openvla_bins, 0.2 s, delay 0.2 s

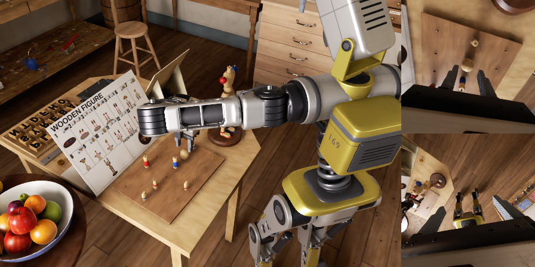R 391 -423 1095, 0 73 68, 96 -18 20, 110. L -62 48 1271, 0 73 68, 85 36 -39, 44. Base. Camera 983, 0 -73 -68

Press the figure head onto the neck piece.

128 128 128 128 128 128 255 128 128 128 128 128 128 102 128 128 128
